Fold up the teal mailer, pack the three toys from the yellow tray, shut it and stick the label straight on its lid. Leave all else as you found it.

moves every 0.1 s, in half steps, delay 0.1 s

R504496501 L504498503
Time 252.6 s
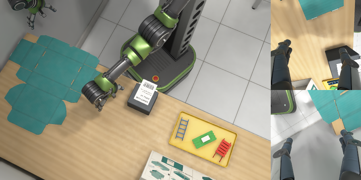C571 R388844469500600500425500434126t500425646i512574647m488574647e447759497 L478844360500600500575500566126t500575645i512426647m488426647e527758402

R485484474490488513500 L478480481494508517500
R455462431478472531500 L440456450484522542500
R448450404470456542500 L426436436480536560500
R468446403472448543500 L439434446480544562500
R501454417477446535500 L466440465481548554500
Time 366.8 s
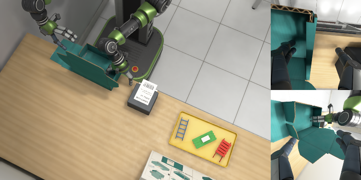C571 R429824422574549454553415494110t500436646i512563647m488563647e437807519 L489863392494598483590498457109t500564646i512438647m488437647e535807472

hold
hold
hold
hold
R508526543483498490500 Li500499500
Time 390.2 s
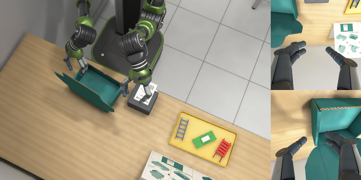C571 R434841398499587451589479460048t500467645i512531646m488532647e441805504 L506790344479586453585492449053t500536645i512465647m488466647e525799441

R401440590501488490500
R399442594501488492500
R399444596501488494500
R401446594502490498500
R401446594502490500500
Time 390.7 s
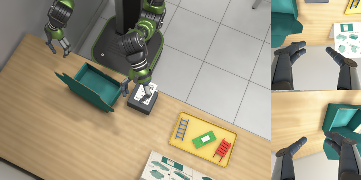C571 R413829417509587452591473468048t500467645i512531646m488532647e438807518 L505790345479586453585492449053t500536645i512465647m488466647e525799441

R401444594502492502500
R401444594501492504500 L500498502
R401444594501492506500
R401446594501492508500
R419456578501494508500
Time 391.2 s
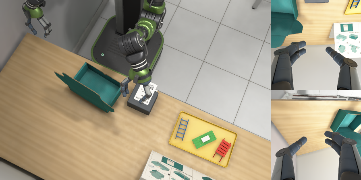C571 R391817437511588454593475474048t500467645i512531646m488532647e439807523 L505789344479586453585492449053t500536645i512465647m488466647e525799441

R451472548
hold
hold
hold
hold
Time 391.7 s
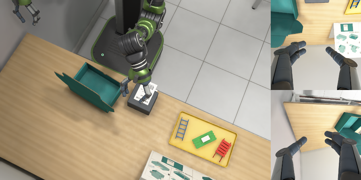C571 R383812445509588454594478476048t500467645i512531646m488532647e439807523 L505790344480586453585492449053t500536645i512465647m488466647e525799441

hold
hold
R502498502
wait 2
B501503505
B505510519
B509520537
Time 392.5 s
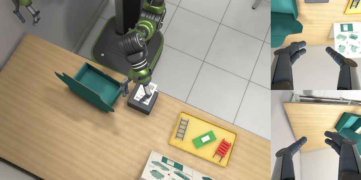C571 R384812443510588454595478477048t500467645i512531646m488532647e440807520 L507789344480586453586492450053t500536645i512465647m488466647e528799440

B512529551
B512532556
B511530551
B509522538
B505511519
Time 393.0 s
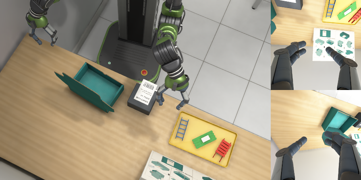C571 R412812412517589457597478494048t500467645i512531646m488532647e452807499 L551791336488586450594493466053t500536645i512465647m488466647e553799436

hold
hold
hold
hold
hold
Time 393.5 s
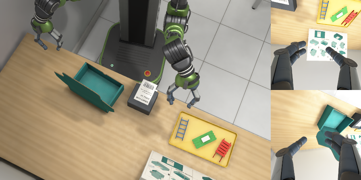C571 R412812411519588457597477495048t500467645i512531646m488532647e452807498 L552789338490586450594492467053t500536645i512465647m488466647e553799436

hold
hold
hold
hold
hold
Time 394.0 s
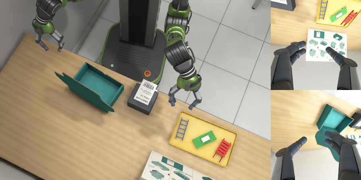C571 R414812410518589457597478495048t500467645i512531646m488532647e452807498 L554790337490586450594492467053t500536645i512465647m488466647e553799436

hold
hold
R502500500 L502502502
R502508502e500510498 L502508502e500510500
R499524504e500524498 L499522504e500524498
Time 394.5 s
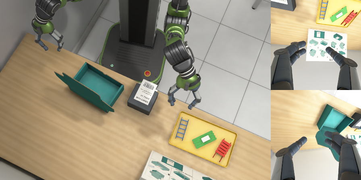C571 R413812410518589457597478495048t500467645i512531646m488532647e452807498 L554790337490586450594492467053t500536645i512465647m488466647e553799436

R499540504e500540500 L500538502e500540498
R500554502e502548502 L500554502e500550502
R502560500e501552504 L502560502e501554504
R502560502e501552504 L502560502e501554504
R502554502e500552500 L502554502e500552502
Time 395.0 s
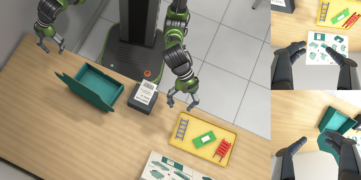C571 R413822410518589457597478495048t500467645i512531646m488532647e452817499 L554800337490586450594492467053t500536645i512465647m488466647e554810437

R500550502e500552498 L500550502e500552500
R500548502e498552498 L500548502e500550498
R500548502e498552498 L500548502e500550498
R500550502e498552498 L500550502e500550498
R500550502e498552498 L502550502e500552498
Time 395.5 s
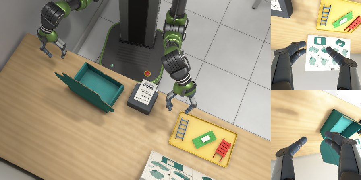C571 R413834410518589457597478495048t500467645i512531646m488532647e452828499 L554811337490586450594492467053t500536645i512465647m488466647e554821437

R500550502e498552498 L502550502e500552498
R502548502e498552498 L502548502e500552498
R502542502e497552494 L500542502e499550494
R502530502e495546491 L500530502e497542490
R500516502
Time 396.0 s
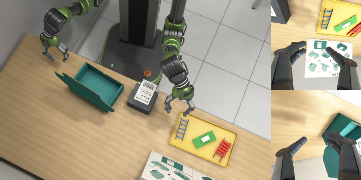C571 R413844410518589457597478495048t500467645i512531646m488532647e452839498 L554822337490586450594492467053t500536645i512465647m488466647e553832436

hold
hold
hold
hold
hold
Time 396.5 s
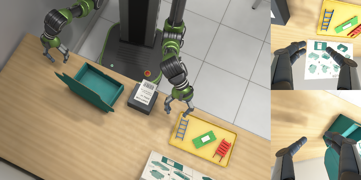C571 R413846411518589457597478495048t500467645i512531646m488532647e452841498 L554823337490586450594492467053t500536645i512465647m488466647e553833435

L517536490514500500500
L535572476528500502500
L549598466538500501500
L553604465542500502500
L553604465542500502500
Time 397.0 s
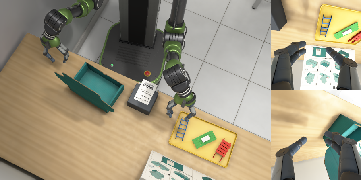C571 R413846410518589457597478495048t500467645i512531646m488532647e452841498 L559835333489593464594498466053t500536645i512465647m488466647e556831430

L551598468540500501500
L535568480526500499500
L517534492
hold
L502498502500500500500
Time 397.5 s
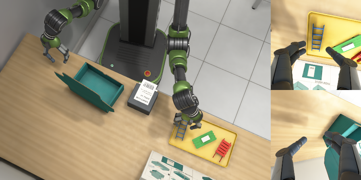C571 R413846410518589457597478495048t500467645i512531646m488532647e452841498 L567851328489598486594506467053t500536645i512465647m488466647e558827423

hold
hold
hold
hold
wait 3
L503520496
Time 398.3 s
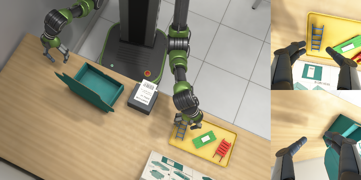C571 R413846410518589457597478495048t500467645i512531646m488532647e452841498 L567851329489598486594506467053t500536645i512465647m488466647e559827423

L503542490
L503554490
L503552494
L502544498
L504536501
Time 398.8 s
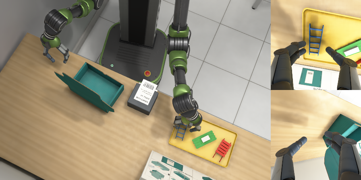C571 R413846410518589457597478495048t500467645i512531646m488532647e452841498 L568860327488598486594506467053t500536645i512465647m488466647e559827424

L504522501
hold
hold
Lt500501501
hold
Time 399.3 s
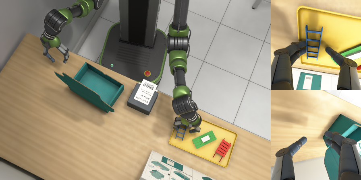C571 R413846411518589457597478495048t500467645i512531646m488532647e452841498 L568863326489598485594505467052t500535645i512465647m488466647e559828425

Lt500497501i500504500m500504500
Lt500495500i500505500m500505500
Li500505500m500505500
Lt500495500i500505500m500505500
Lt500495500i500505500m500505500
Li500505500m500505500
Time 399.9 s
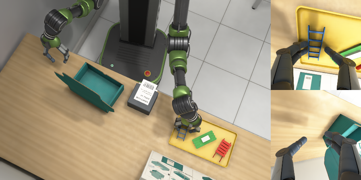C571 R413846410518589457597478495048t500467645i512531646m488532647e452841498 L569863326489598485594505467042t500531645i512472647m488472647e559828425

Lt500496500i500505500m500505500
Lt500496500i500505500m500505500
Lt500496500i500505500m500505500
Lt500496500i500505500m500505500
Lt500501500i500502500m500502500
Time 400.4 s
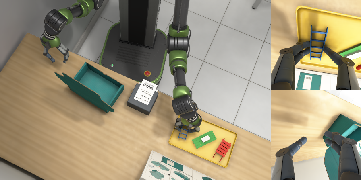C571 R413846411518589457597478495048t500467645i512531646m488532647e452841498 L569863326489598485594505467034t500529645i512478647m488478647e559828425

Lt500495499i500503499m500503499
Lt500490498i500506498m500506498
Lt500485496i500509497m500509497
Lt500486496
Li500510497m500509497
hold
Lm500510497
hold
L497498504
L497492504
L498472502
L500448502t500490498i500509498m500508498
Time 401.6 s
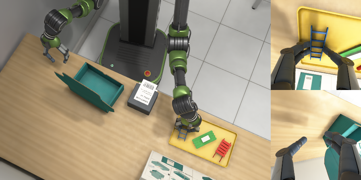C571 R413846410518589457597478495048t500467645i512531646m488532647e452841498 L568862327489598486594506467030t500527644i512479647m488480646e559828424

L500432502t500492499i500507498m500506499
L502432502i500509497m500502500
L500452502m500502499
hold
hold
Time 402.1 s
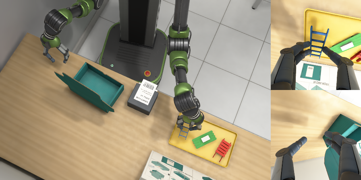C571 R413846410518589457597478495048t500467645i512531646m488532647e452841498 L568851327489598485594506467029t500526645i512478647m488482646e559826421

hold
hold
L461476537483500504500
L422452570469502508500
L390434598456504510500
L383428606454504512500t500491497i500511496m500503499
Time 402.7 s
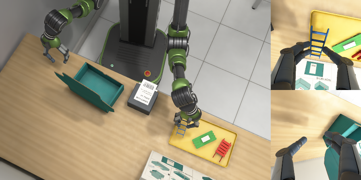C571 R413846410518589457597478495048t500467645i512531646m488532647e452841498 L560846333486596475594505466029t500526645i512478647m488482646e556832433

L381432605454504514500t500490497i500512496m500504499
L379436603456504514500t500489497i500513496m500505499
L376448597462504515500
L373462592468504516500
L366482583475506519500
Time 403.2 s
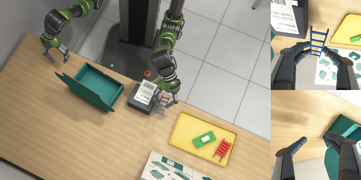C571 R413846410518589457597478495048t500467645i512531646m488532647e452841498 L534832354477581446593501462029t500525645i512478647m488482646e554839457

L359500576483508520500
L354516566493510519500
L351524557502512516500
L351528545513514508500
L350528535522518499500
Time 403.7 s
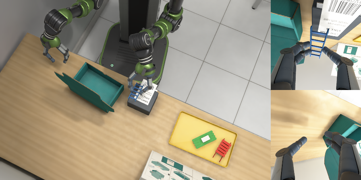C571 R413846411518589457597478495048t500467645i512531646m488532647e452841498 L503834369464572441590509457029t500525645i512478647m488482646e552840463

L350526521530522486500
L355524513537524477500
L374532506540522473500
L399544503538518473500
L435566502531512476500
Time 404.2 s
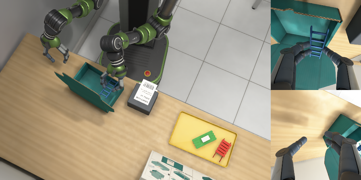C571 R413846410518589457597478495048t500467645i512531646m488532647e452841498 L472841372468588466584510446029t500525645i512478647m488482646e530833448

L467582502525508481500
L490590501518504484500
L500586500514502488500
L502570500t500491498i500512496m500503499
L502552500504500497500t500493498i500510496m500502499
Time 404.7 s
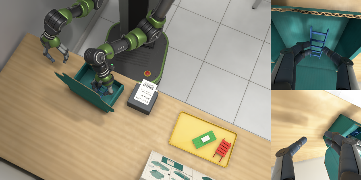C571 R413846411518589457597478495048t500467645i512531646m488532647e452841498 L466859373480596483582508444029t500525645i512478647m488482646e526830445

L502530502
Lm500502500
Lt500492498i500510497
Lt500490498i500511497
Lt500489497i500512496m500503500
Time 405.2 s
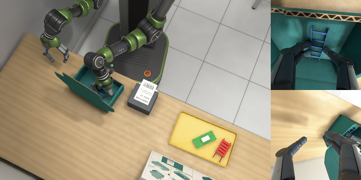C571 R413846411518588457597478495048t500467645i512531646m488532647e452841498 L466863373480597484582508444029t500526645i512478646m488482645e526830445

L502500500500500500500t500488497m500504500
hold
hold
hold
L502498502500500500500
hold
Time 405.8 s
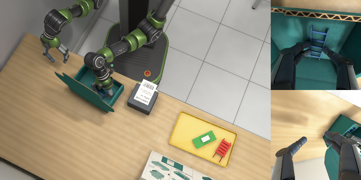C571 R413846411518588457597478495048t500467645i512531646m488532647e452841498 L466863373479597484582508444029t500526645i512478646m488482646e527830445

hold
L502500500
L502498502
hold
hold
hold
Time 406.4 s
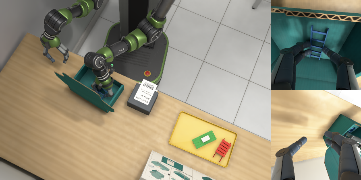C571 R413846410518588457597478495048t500467645i512531646m488532647e452841498 L466863373480597484582508444028t500525645i512478646m488482646e527830445

hold
Lt500494498i500507498m500502499
Lt500499500i500501500m500501500
Lt500501500i500499500m500499500
Lt500503500i500498500m500497500
Lt500504500i500496500m500495500
Lt500507500i500492500m500489500
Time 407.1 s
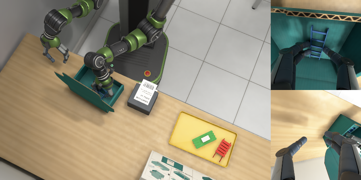C571 R413846411518589457597478495048t500467645i512531646m488532647e452841498 L466863373480597484582508444034t500528645i512476646m488479646e527830445

Lt500507500i500491500m500488500
Lt500504500
hold
hold
hold
hold
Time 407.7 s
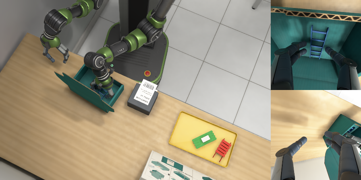C571 R413846411518588457597478495048t500467645i512531646m488532647e452841498 L466863373480597484582508444050t500534645i512467646m488467646e527830445

L502490500
L504474501498500500500
L504446501494500503500
L506418503489500511500
L518404504484500514500
L539410507484500514500
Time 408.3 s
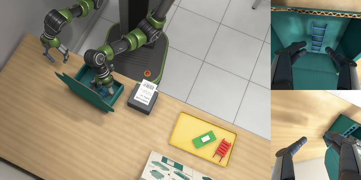C571 R413846410518588457597478495048t500467645i512531646m488532647e452841498 L466853373476595480582508444050t500534645i512467646m488467646e527831445

L574430508489500507500
L612456507494500501500
L639474504497502496500
L656480498499502494500
L657476490499502492500
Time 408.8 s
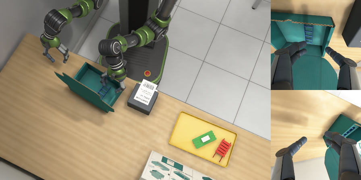C571 R413846411518588457597478496048t500467645i512531646m488532647e452841498 L486841373473593474581507442050t500534645i512467646m488467646e539836450

L656468480499500492500
L651464470499500492500
L647462459499500492500
L641468452499500492500
L635480443499500492500
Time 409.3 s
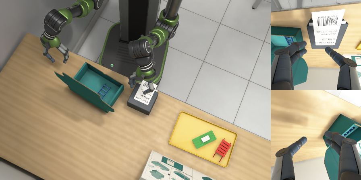C571 R413846411518588457597478495048t500467645i512531646m488532647e452841498 L519834367478594474581503442050t500534645i512467646m488467646e548837450

L629494436501498494500
L622506429503498494500
L617516425504498497500
L613522420504500497500
L611526420504500497500
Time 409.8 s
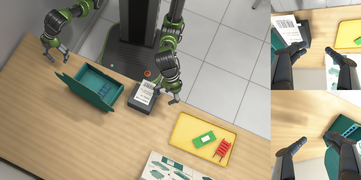C571 R413846410518588457597478495048t500467645i512531646m488532647e452841498 L546834353481595476582502442050t500534645i512467646m488467646e555835441

L611526420504500497500
L611526420504500497500
L611526420506500497500
L612526418
L612526418504498497500
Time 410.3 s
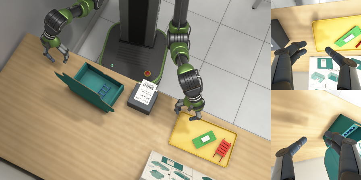C571 R413846410518589457597478495048t500467645i512531646m488532647e452841498 L571840335483597481581503442050t500534645i512467646m488467646e563830428

L612526418504498497500
L609526420506500497500
L609526420
L609524420504500497500
L609524420504498497500
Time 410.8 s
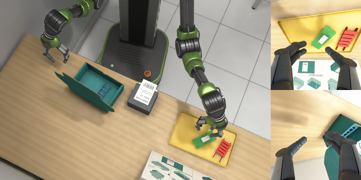C571 R413846410518589457597478495048t500467645i512531646m488532647e452841498 L595846317484598486581505442050t500534645i512467646m488467646e573819413

L610524418504498497500
L590522431504500499500
L554512457502500498500
hold
hold
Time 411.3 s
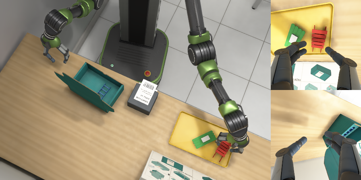C571 R414846410518589457597478495048t500467645i512531646m488532647e452841498 L615851303485598490582507443050t500534645i512467646m488467646e582803401

hold
hold
hold
hold
L497498504
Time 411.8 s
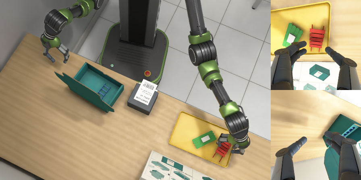C571 R413846410518589457597478495048t500467645i512531646m488532647e452841498 L615851302486598489582506443050t500534645i512467646m488467646e582804401

hold
hold
hold
hold
L490516503t500507500i500493500m500493500
L483534504
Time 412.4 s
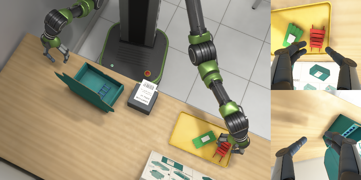C571 R413846410518589457597478495048t500467645i512531646m488532647e452841498 L614852303486598489582506443052t500535645i512466646m488466646e582804401

L481548506
L485546504
L489544505
L494542503
L497528504
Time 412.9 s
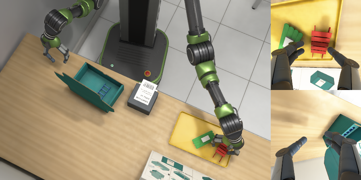C571 R413846410518589457597478495048t500467645i512531646m488532647e452841498 L611862303486598489582506443063t500541645i512460646m488461646e580806402

hold
Lt500501501
hold
hold
Lt500495500i500505500m500505500
Lt500495500
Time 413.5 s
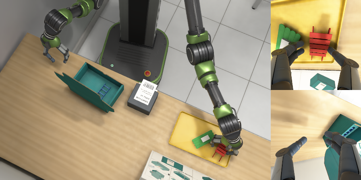C571 R413846411518589457597478495048t500467645i512531646m488532647e452841498 L611863303486598489582505443063t500540645i512460646m488461646e580806403

Li500505500
Lt500495500i500505500m500505500
Lt500495500i500505500m500504500
Lt500495500i500505500m500505500
Lt500495500i500505500m500504500
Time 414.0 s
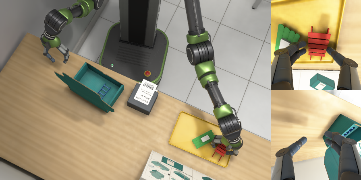C571 R413846410518589457597478495048t500467645i512531646m488532647e452841498 L611863303486598488582505443052t500536645i512468647m488468646e580806402

Lt500495500i500505500m500504500
Lt500495500i500505500m500504500
Lt500500501i500501500m500501500
Lt500495499i500503499m500503499
Lt500490498i500506498m500506499
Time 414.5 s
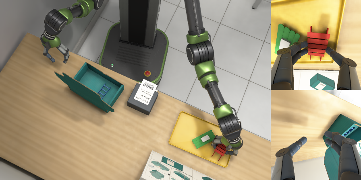C571 R413846410518589457597478495048t500467645i512531646m488532647e452841498 L611863303486598488582505443046t500535646i512472647m488471646e580806402

Lt500486497i500510498m500509498
Li500509498
Lt500490498i500510498m500509498
Lt500490499i500511498m500508499
hold
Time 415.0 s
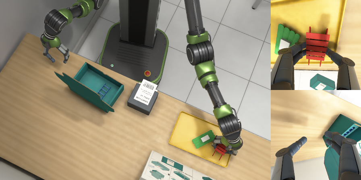C571 R413846410518589457597478495048t500467645i512531646m488532647e452841498 L611864303486598489582505443034t500527644i512476646m488476645e580806402

Lt500490498m500508499
L497500504m500508498
L497496504
L497482504
L499460504
L500438502t500492498i500509497m500506498
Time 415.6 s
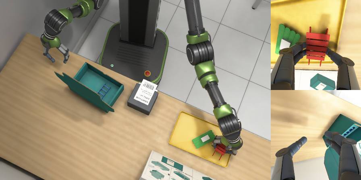C571 R413846410518589457597478495048t500467645i512531646m488532647e452841498 L611862303486598489582505443033t500527645i512477646m488477646e580806403

L500428502t500494499i500507498m500505499
L500440502
L499464504
L499484504
hold
